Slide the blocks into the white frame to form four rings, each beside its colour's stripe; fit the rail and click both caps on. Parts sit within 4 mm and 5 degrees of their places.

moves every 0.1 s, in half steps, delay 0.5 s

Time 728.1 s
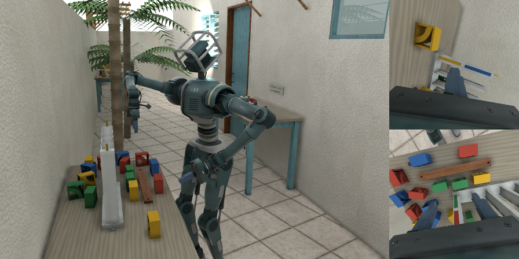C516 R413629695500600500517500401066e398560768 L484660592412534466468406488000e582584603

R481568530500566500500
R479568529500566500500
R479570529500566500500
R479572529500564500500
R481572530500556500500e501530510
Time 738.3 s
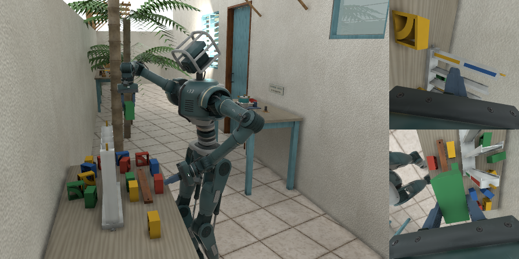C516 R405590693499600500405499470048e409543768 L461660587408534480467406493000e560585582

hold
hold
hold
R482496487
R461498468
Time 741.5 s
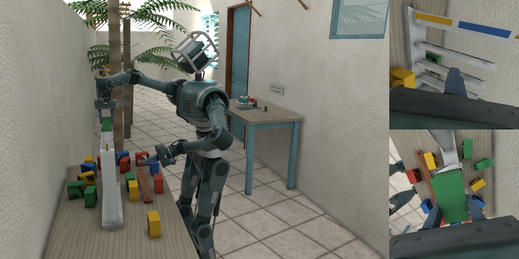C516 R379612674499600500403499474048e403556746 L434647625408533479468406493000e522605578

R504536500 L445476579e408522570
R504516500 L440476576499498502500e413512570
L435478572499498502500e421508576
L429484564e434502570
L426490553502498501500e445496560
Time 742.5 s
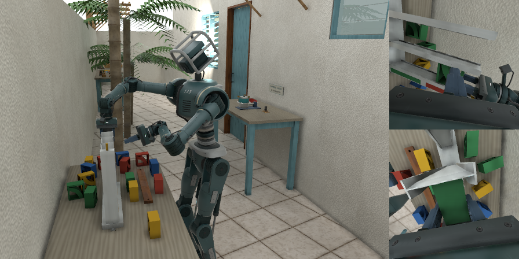C516 R379636674499600500403499474048e401566745 L401634667409531474470405492000e473618610

hold
hold
hold
hold
hold
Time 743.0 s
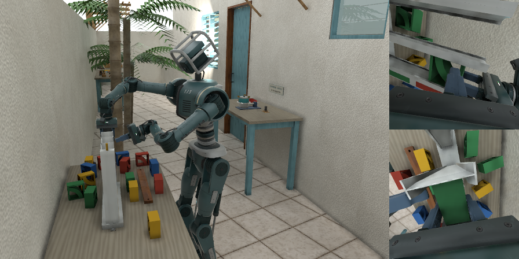C516 R379636674499600500403499474048e401566745 L392635669409531474470405491000e471618613

hold
L486506503
L468510506
L461508501
L465502495
L480500494
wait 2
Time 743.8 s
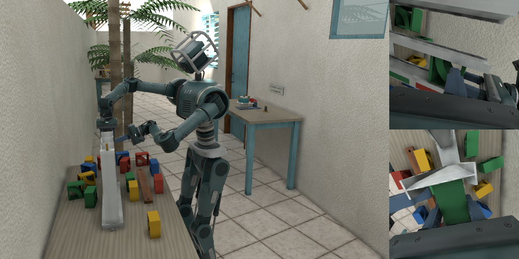C516 R379636674499600500403499474048e401566745 L389636670409531474470405491000e470618615

hold
R502496501500500500500 L503498499
hold
hold
hold
R500496500
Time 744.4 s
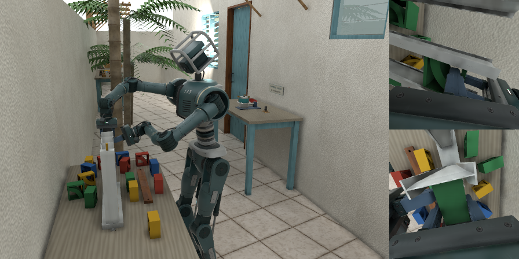C516 R379636674499600500403499474048e401566745 L384637669409531474470405491000e469617616

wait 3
R500498500500500500516
hold
R502500501
hold
R502494501 L502502501
R503472499498500499500 L502522501
R504444500 L502546501500500500500
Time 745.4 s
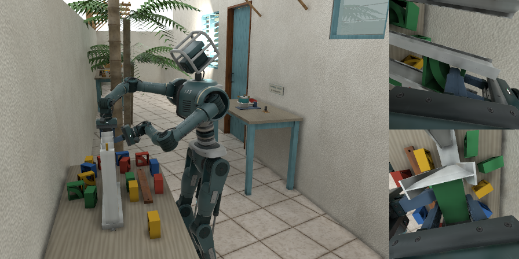C516 R378636674499600500403499474060e401566745 L384637669409531474470405491000e469617616

R503412499 L500568500502500494500
R502396501 L500582500504500486500
R509404513 L501590498506500480500e507518511
R518426531 L503592499508500477500e504514512
R536452559 L502590501506500475500
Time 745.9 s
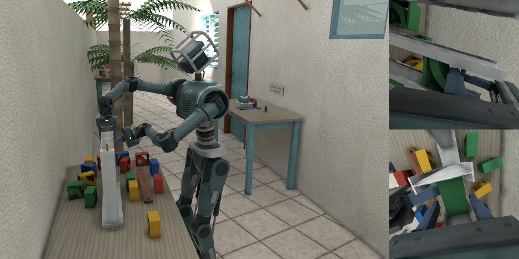C516 R379630674500600499403500474064e401563746 L384642669409532474470405491000e470619617

R553476581 L503590502506500475500
R560506592501498498500e513492598 L502588501508500477500
R559534590 L503588499507500478500
R549566572 L501578498504500483500
R534592550501498498500 L503566499504500490500
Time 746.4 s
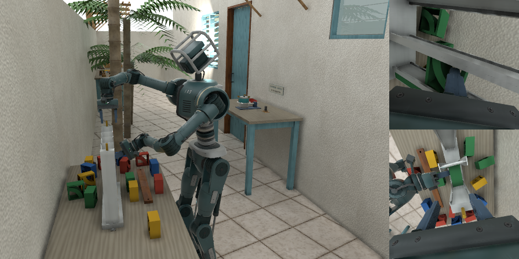C516 R384607681500600499403499474064e403553755 L384667669416549476453413487000e472625621

R521612530 L501548498502500497500
R513624517e490546505 L498532499
R508628510500498500500 L498524499
R506626506 L503518499
R503628502500498500500 L516498505
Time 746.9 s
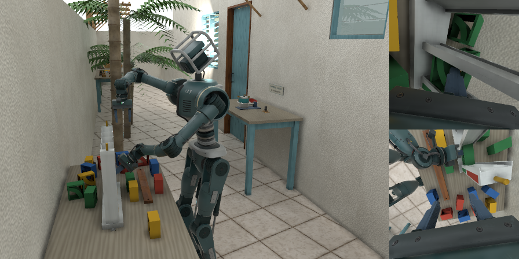C516 R397619702500600499404500472064e406557777 L385690669426564479439423482000e473630627

R502626501e488556471 L533478507e507496474
R503624499e489554469 L549466493
R501616498e493560470 L558462475
R500592500500498500500e496546476 L569462444498502503500
R500560500 L576462418496504510500
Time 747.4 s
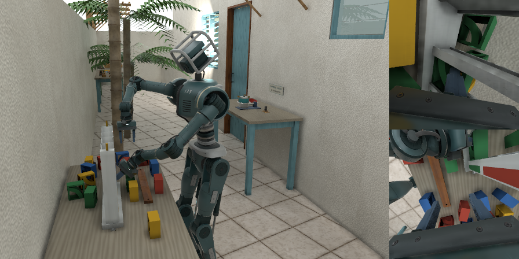C516 R399655705500600500404500471064e402572775 L386695670426564479439423482000e475632629

R500528500 L578464403497502512500
L576464399497502512500
R500500500 L576466399497504512500e591460409
L576466399496504514500e596452416
L574466398496502514500e603446428
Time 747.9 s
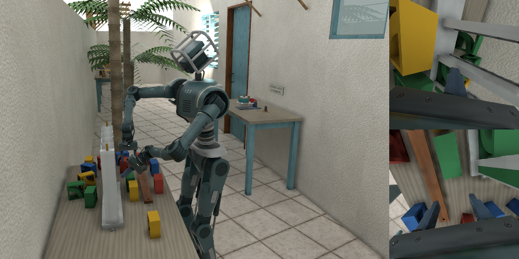C516 R399683705500600500405500470064e401585767 L403685659424561480441421484000e485629609

L574466398496502514500
L575466401498502515500
L575466401499504513500
L573464400497504512500
L575466401497502512500
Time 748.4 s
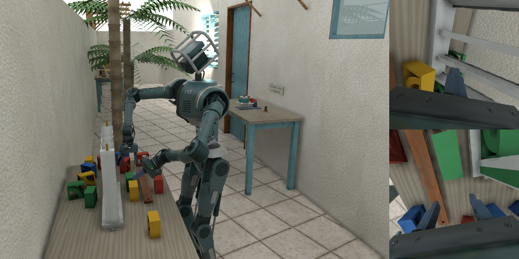C516 R399684705500600500405500470064e401586767 L424675631416550480451414488000e511618585

L575468401497502512500
L569468406498502511500
L553476427
L537484450499500502500
L518492476
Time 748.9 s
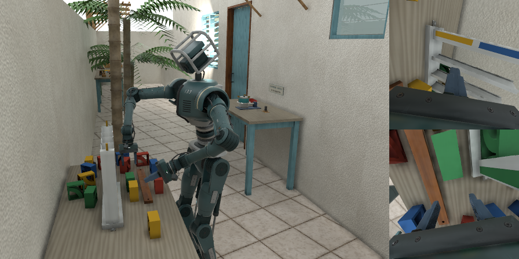C516 R399684705500600500405500470064e401586767 L445665603410539482462408492000e543598577

L504498493
hold
hold
L500500500
hold
